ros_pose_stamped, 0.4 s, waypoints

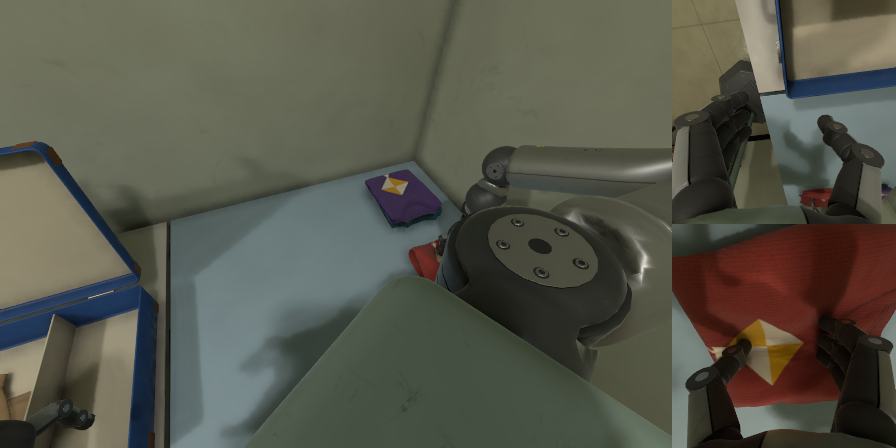R 147 -585 782, -4 2 -100, -90 44 4, 77, tips 0 -48 145, 23 46 147, 0 46 146, -23 47 147. L 368 166 941, 0 -9 -100, 78 -62 6, 79, tips 0 50 145, 23 -47 146, 0 -47 146, -23 -47 147. Base. Head -49 49. Camera 104 -59 1430, 44 -49 -75, -75 -66 0
right_pose: {position: {x: 0.1466, y: -0.5848, z: 0.7821}, orientation: {x: 0.531, y: -0.847, z: -0.019, w: 0.009}}
right_gripper: {position: 0.0767}
right_thumb: {thumb_x: 0.0000, thumb_y: -0.0483, thumb_z: 0.1452}
right_index: {index_x: 0.0230, index_y: 0.0465, index_z: 0.1465}
right_middle: {middle_x: 0.0000, middle_y: 0.0462, middle_z: 0.1465}
right_ring: {ring_x: -0.0230, ring_y: 0.0465, ring_z: 0.1470}
left_pose: {position: {x: 0.3685, y: 0.1663, z: 0.9413}, orientation: {x: 0.900, y: 0.433, z: -0.022, w: 0.041}}
left_gripper: {position: 0.0792}
left_thumb: {thumb_x: 0.0000, thumb_y: 0.0495, thumb_z: 0.1446}
left_index: {index_x: 0.0230, index_y: -0.0473, index_z: 0.1464}
left_middle: {middle_x: 0.0000, middle_y: -0.0474, middle_z: 0.1463}
left_ring: {ring_x: -0.0230, ring_y: -0.0472, ring_z: 0.1467}
base: {forward: 0.0000, left: 0.0000, turn_left: 0.000}
head: {pan: -0.848, tilt: 0.851}

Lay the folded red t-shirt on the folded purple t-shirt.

right_pose: {position: {x: 0.1451, y: -0.5861, z: 0.7861}, orientation: {x: 0.529, y: -0.848, z: -0.020, w: 0.014}}
right_gripper: {position: 0.0726}
right_thumb: {thumb_x: 0.0000, thumb_y: -0.0443, thumb_z: 0.1447}
right_index: {index_x: 0.0230, index_y: 0.0454, index_z: 0.1468}
right_middle: {middle_x: 0.0000, middle_y: 0.0437, middle_z: 0.1465}
right_ring: {ring_x: -0.0230, ring_y: 0.0444, ring_z: 0.1466}
left_pose: {position: {x: 0.3692, y: 0.1669, z: 0.9409}, orientation: {x: 0.900, y: 0.433, z: -0.022, w: 0.042}}
left_gripper: {position: 0.0794}
left_thumb: {thumb_x: 0.0000, thumb_y: 0.0499, thumb_z: 0.1446}
left_index: {index_x: 0.0230, index_y: -0.0472, index_z: 0.1464}
left_middle: {middle_x: 0.0000, middle_y: -0.0467, middle_z: 0.1463}
left_ring: {ring_x: -0.0230, ring_y: -0.0465, ring_z: 0.1467}
base: {forward: 0.0002, left: 0.0000, turn_left: 0.001}
head: {pan: -0.835, tilt: 0.851}
